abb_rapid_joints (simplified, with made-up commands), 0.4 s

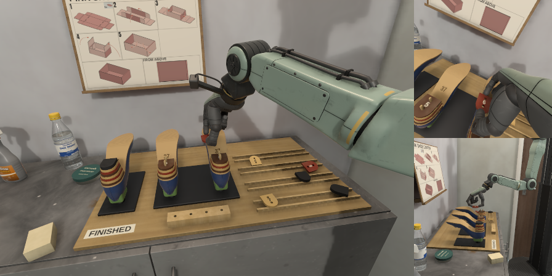R joints -3 1 103 -4 -66 29, 608 44 168, 9 23 -97, 93 -36 0, 25, tips 22 26 130, 23 85 131, 8 54 76, -14 51 67. Torso joints 827. Base. Camera 144 282 423, 80 -41 -43, -47 -88 -5
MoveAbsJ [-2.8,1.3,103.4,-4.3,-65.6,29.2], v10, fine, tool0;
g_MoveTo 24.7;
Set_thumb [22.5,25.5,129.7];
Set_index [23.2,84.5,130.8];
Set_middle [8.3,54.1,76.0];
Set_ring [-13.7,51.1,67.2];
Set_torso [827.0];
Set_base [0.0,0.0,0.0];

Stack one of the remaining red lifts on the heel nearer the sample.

MoveAbsJ [-17.4,3.8,100.6,-13.5,-67.4,44.3], v300, fine, tool0;
g_MoveTo 9.3;
Set_thumb [23.0,35.7,126.2];
Set_index [24.6,74.1,127.2];
Set_middle [8.3,53.4,76.4];
Set_ring [-13.7,51.1,67.1];
Set_base [0.1,0.0,0.0];
